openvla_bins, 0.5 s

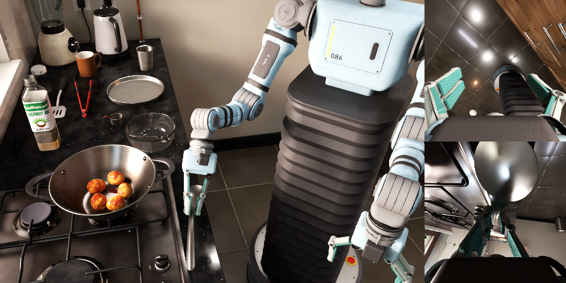R -50 172 959, -14 99 -8, 98 15 15, 15. L 310 272 765, -1 80 61, -84 -34 42, 120. Camera 793, 1 -80 -61

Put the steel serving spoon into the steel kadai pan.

88 88 57 111 154 152 0 128 128 128 128 128 128 255
